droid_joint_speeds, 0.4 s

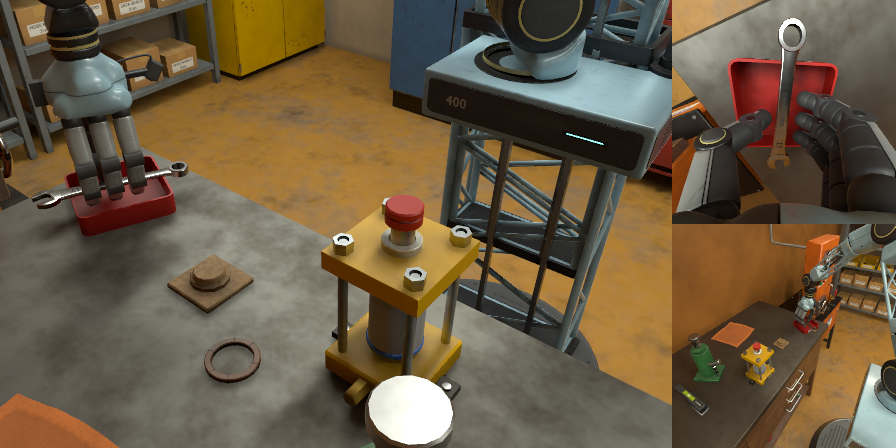R joints 52 36 22 102 -13 46 -90, 612 -364 945, 3 6 -100, 41 91 7, 32, tips 0 -29 176, 30 25 178, 0 26 178, -30 25 178. Torso joints 491. Base. Camera 1010 342 1398, -65 -49 -58, -61 79 0

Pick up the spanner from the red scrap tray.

[0.01, -0.02, 0.01, -0.01, 0.01, 0.03, -0.01, 0.80, 0.000, 0.000, 0.000, 0.000, 0.000, 0.000, 0.000, 0.000, 0.000, 0.000, 0.000, 0.000, 0.000, 0.000, 0.000, 0.000]
